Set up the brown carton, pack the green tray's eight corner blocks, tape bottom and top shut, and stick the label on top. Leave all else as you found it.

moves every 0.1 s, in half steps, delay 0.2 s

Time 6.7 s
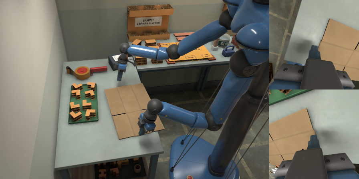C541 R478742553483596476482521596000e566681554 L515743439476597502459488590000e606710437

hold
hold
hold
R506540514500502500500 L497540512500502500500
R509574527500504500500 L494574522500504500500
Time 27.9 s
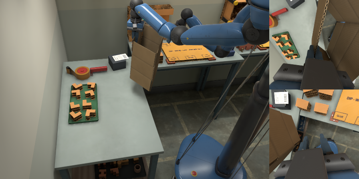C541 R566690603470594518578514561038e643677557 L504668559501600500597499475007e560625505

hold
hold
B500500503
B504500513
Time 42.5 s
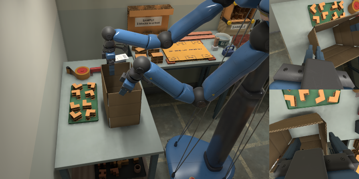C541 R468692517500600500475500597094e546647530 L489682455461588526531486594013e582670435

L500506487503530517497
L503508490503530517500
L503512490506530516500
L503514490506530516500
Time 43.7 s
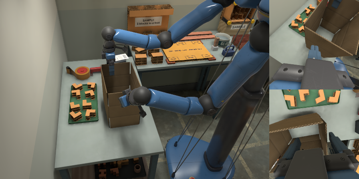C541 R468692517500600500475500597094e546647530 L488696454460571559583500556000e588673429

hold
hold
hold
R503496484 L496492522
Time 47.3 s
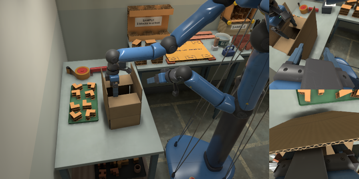C541 R475712492500600500474499597094e550649519 L528690491448565555584528546068e627679432

L440506500
L441504484
L444516483
L449530486
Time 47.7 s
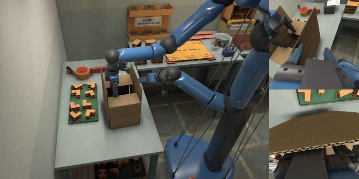C541 R475712492500600500474500597094e550648519 L516695496446564554584532544067e617679435

L455546487
L467554490
L477556493500500496500
L481548493
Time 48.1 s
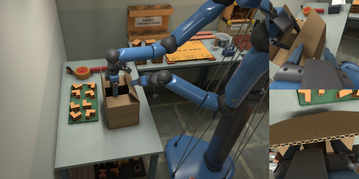C541 R475712492499600500474500597094e550649519 L506701494445563555583534544068e612679437

L483538494
R499504502 L485528495
L487522496
hold
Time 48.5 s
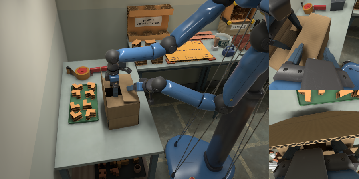C541 R475712492500600500474500597094e550649519 L501708492446563555583534544068e609678437

hold
hold
R495462502498500504500
R489422499497500510500
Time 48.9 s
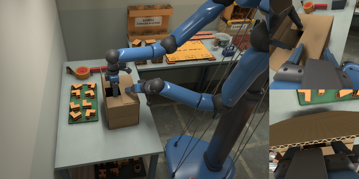C541 R475712492500600500474500597094e550649519 L500710492446563555583533544068e608678437

R487404498497500512500
R486404497497500512500
R470410494497500512500
R452422488498500513500
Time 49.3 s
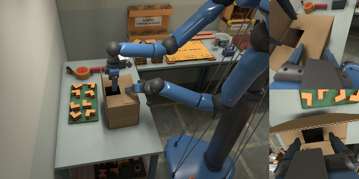C541 R473695492493600498474500597094e551650519 L500710492446563555583533544068e608678437

R428448483497500514500
R415480478496500513500
R435530484497500512500
R468564493497500510500
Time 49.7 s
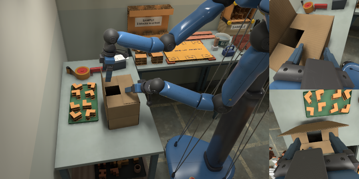C541 R461681489483598496474500597094e543639517 L500710492446563555583533544068e608678437

R515552505500500500500
R551522514503500490500
R565518518503500484500
R565530518504500482500
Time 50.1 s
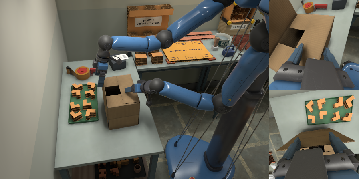C541 R458690488480598495474500597094e545643517 L500710492446563555583533544068e608678437

R556548517505500480500
R546560511506500478500
R531564509506498483500
R520562505503498488500
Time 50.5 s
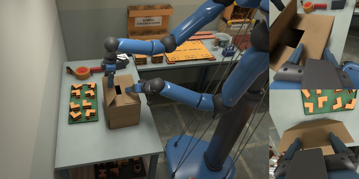C541 R470697491492600497475501597094e549648519 L501710492446564555584533544068e609678437

R510552503504500493500
R502538501
R498528499
R496518500
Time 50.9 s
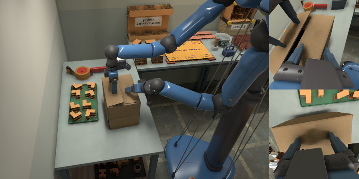C541 R474707492500600500475500597094e549647518 L500710492446564555583533544068e608678437

R492486503
R488458505
R484442506
R484438506 L501502498
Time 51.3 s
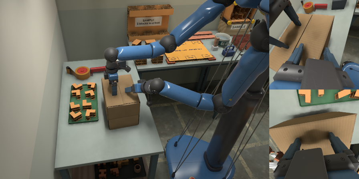C541 R473706492500600500475500597094e548646518 L500710492446563555583533544068e608678437

R486438506 L511480496
R488440505 L521454493
R495462502 L527440491
L528436489
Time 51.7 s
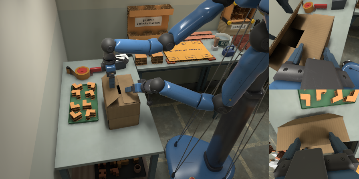C541 R470693494500600500475500597094e545643518 L501706491446564555584533544068e610679437

L527434491
L524442492
L515466496
L504488500
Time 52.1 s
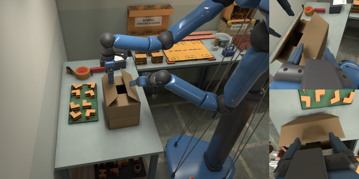C541 R469690494500600500475500597094e544642518 L507692489446564555584532544068e612679436

hold
hold
hold
hold
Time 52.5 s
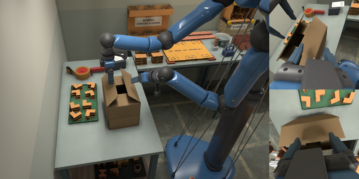C541 R469690494500600500475500597094e544642518 L509689489446564555584532544068e612679436

R500470500 L494500475503486495489
R500446500 L487502449504472487500
R500460500 L485502439505468485500
R503488499 L487500440505466485500
L486502442505466485500
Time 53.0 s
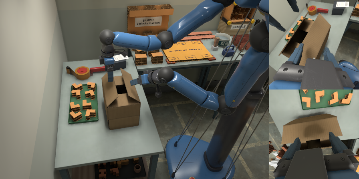C541 R469683494500600500475500597094e543641518 L507690482444567549579526556057e613679436

L486502442505468485500
L486502442505468485500
L486502442505468485500
L486500442505468485500
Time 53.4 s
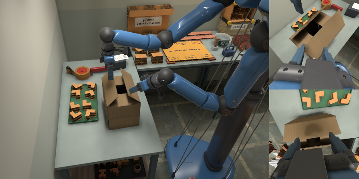C541 R469682494500600500475500597094e543641518 L504690469441572537565514575057e611679435

L487500440505468485500
L489502441505466485500
L488502443505466485500
L490502444505468485500
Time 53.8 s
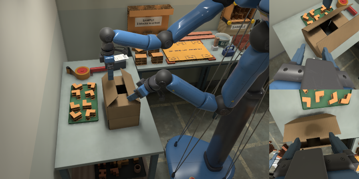C541 R469682494500600500475500597094e543641518 L501690455442577526545504589057e607678435

L490502444505468485500
L489500441505468485500
L489500441505468485500
L489502441505468485500
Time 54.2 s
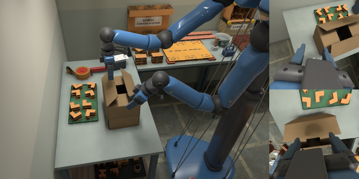C541 R469682494500600500475500597094e543641518 L498691443446583515521496598057e601677433

L490502444506468483500
L491500445505468485500
L490500444505468485500
L489502446505468485500
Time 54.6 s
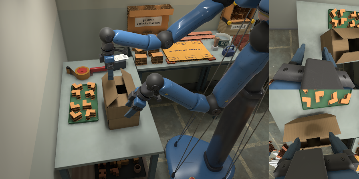C541 R469682494500600500475500597094e543641518 L496691430454588507496490599057e593675431

L487502445505468485500
L487502445505466485500
L485500448505468485500
L483500449505468485500
